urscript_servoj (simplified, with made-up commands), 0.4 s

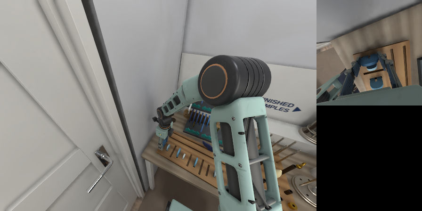R joints -32 37 15 111 -15 35 -29, 364 316 46, 0 0 -100, 100 -9 0, 59. Torso joints 353. Base. Camera -4 173 699, 69 34 -64, 44 -90 0
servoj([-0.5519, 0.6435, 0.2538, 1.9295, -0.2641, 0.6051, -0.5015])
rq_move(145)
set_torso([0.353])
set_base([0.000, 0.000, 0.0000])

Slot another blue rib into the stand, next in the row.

servoj([-0.5146, 0.5763, 0.2810, 1.9262, -0.2401, 0.6756, -0.5361])
rq_move(159)
set_base([0.000, 0.000, -0.0002])
